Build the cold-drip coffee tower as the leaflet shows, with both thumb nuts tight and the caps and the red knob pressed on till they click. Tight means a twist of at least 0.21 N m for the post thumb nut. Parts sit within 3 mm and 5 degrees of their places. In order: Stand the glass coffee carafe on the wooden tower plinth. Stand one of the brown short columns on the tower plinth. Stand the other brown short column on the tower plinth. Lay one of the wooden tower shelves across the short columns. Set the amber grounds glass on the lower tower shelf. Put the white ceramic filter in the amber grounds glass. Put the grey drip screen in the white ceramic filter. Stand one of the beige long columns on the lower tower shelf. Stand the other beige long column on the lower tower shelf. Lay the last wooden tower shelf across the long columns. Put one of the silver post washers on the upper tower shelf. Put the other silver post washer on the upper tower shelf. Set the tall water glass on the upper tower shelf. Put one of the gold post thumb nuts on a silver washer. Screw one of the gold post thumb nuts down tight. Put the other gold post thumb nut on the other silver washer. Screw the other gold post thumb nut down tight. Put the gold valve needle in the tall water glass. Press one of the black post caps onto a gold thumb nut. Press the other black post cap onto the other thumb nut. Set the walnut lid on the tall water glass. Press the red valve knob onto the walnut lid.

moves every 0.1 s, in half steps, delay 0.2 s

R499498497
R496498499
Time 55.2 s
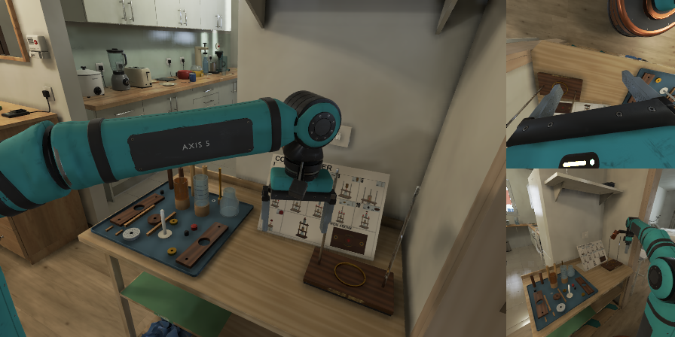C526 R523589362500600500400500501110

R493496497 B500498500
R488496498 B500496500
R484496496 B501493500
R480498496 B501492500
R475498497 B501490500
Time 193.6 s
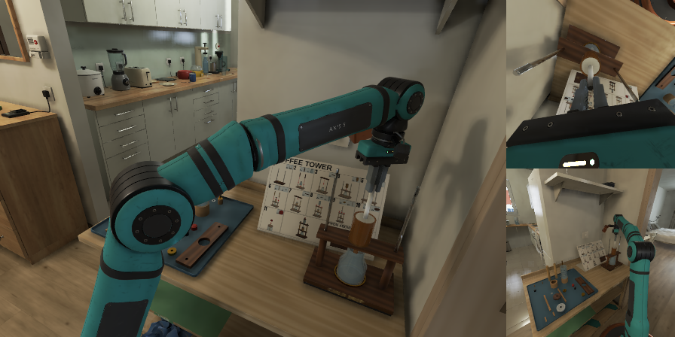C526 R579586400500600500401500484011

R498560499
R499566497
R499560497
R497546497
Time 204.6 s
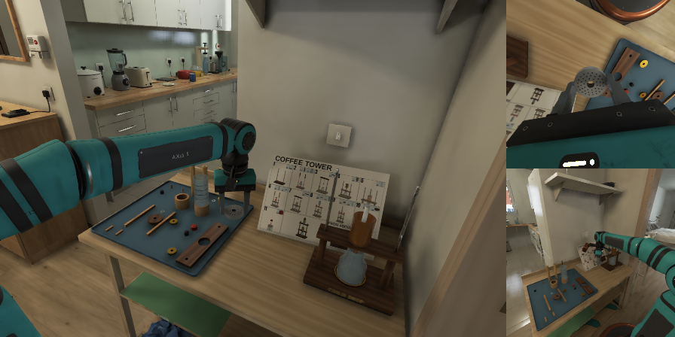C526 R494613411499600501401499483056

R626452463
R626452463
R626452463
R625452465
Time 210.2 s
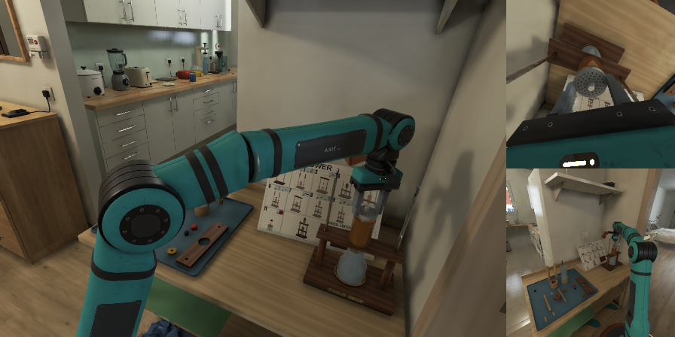C526 R578604400500600500401500484056

R498510499
hold
hold
hold
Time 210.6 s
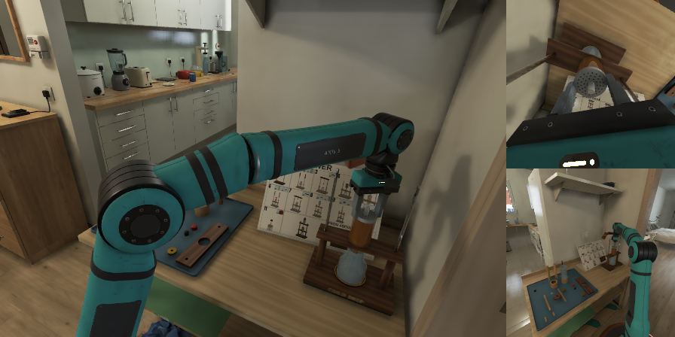C526 R579606400500600500401500484056

R497498497500500500514
hold
hold
hold
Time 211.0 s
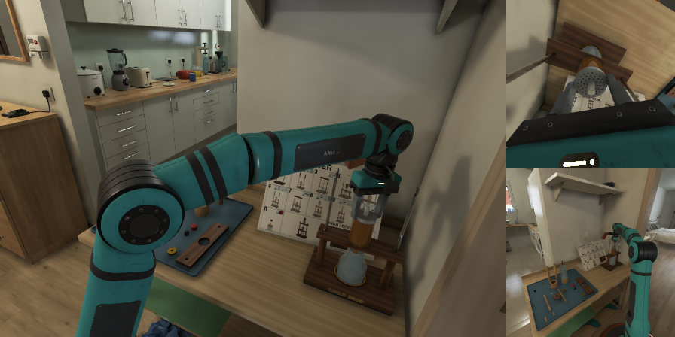C526 R579606400500600500401500484070

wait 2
R497494514497498501500
R493488534497494503500
R488484564494490504500
R481480583492484505500
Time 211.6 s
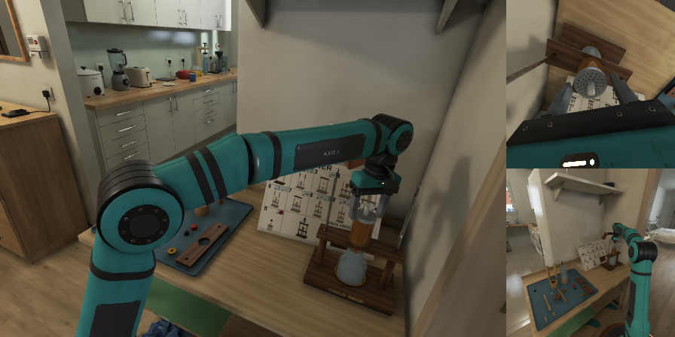C526 R578606401500600499401500484070

R467482601488480504500
R453484610486474503500
R436492610485472501500
R422496603486470499500
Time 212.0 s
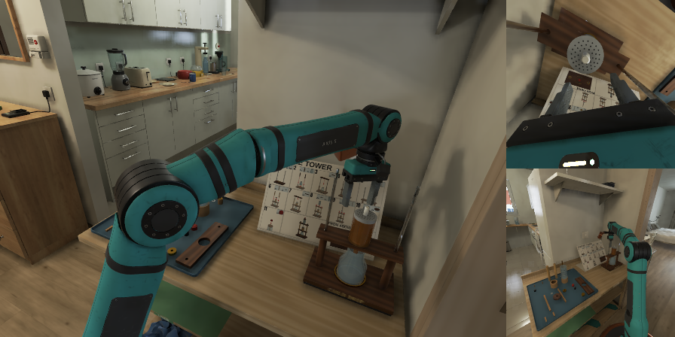C526 R575604416497600493403496474070

R409504591486470497500
R399506583487470495500
R394508575488472493500
R391508571488472491494
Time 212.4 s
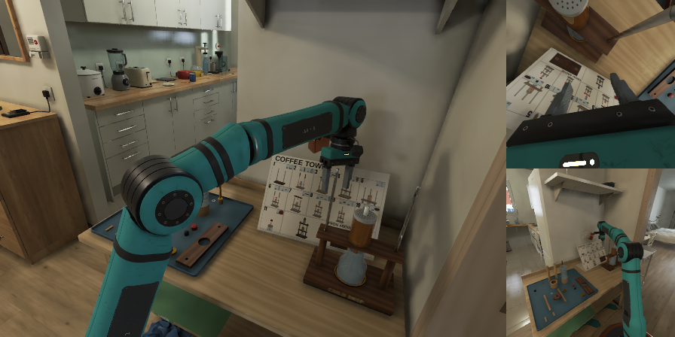C526 R562604434500599483410493457070

R388510568490472492500
R386510567491470490490
R388512568491470490500
R388510568491470490495
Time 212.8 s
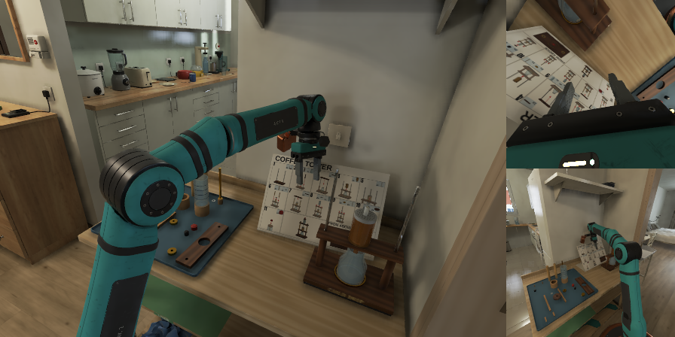C526 R543606447509597477418494443059

R388510568491472490500
R388512568494472489495
R388512568494472489500
R388512568494470489496
